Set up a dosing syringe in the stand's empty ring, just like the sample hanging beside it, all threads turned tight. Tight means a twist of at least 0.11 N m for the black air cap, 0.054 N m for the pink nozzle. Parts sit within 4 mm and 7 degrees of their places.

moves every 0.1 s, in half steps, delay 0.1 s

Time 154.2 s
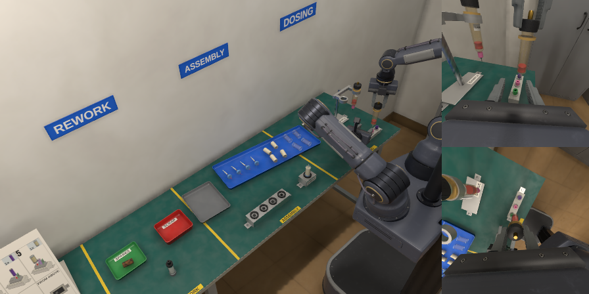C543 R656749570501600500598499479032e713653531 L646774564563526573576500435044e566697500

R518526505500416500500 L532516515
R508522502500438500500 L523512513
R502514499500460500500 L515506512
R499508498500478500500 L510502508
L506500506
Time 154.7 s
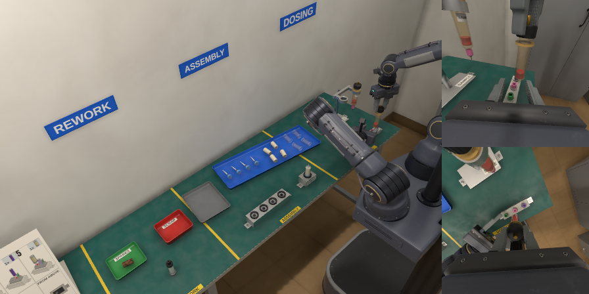C543 R658754571501600500596499528032e712654533 L652777568563526573576500435044e571700506

R501498497
hold
hold
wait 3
R498498497 L498500497
R497496495
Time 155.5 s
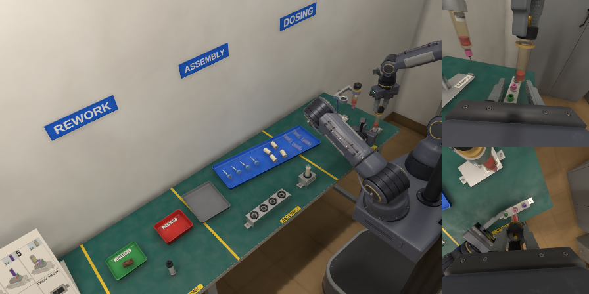C543 R658754571501600500596499528032e712654533 L652777568563526573576500435044e571700506

hold
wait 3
R501500502
R501502504
R500504507500502500500
R498504508
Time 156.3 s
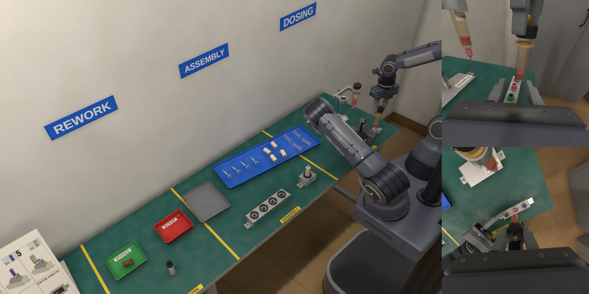C543 R657754572501600500596499528032e712654534 L652777568563526573576500435044e571700506

R499504510
R499504510
R498504508
R499504506
R499506503
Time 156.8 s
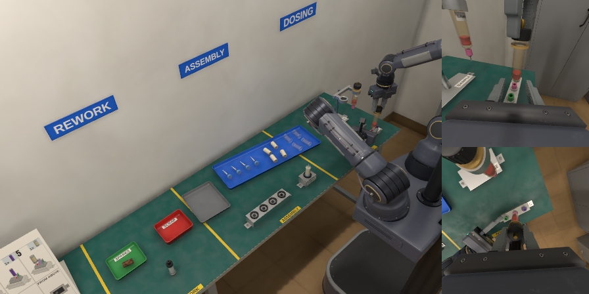C543 R657756574501600500596499528032e711655537 L652777568563526573576500435044e571700506

R500508500
R501510497
R501508497
R501508497
R501506497
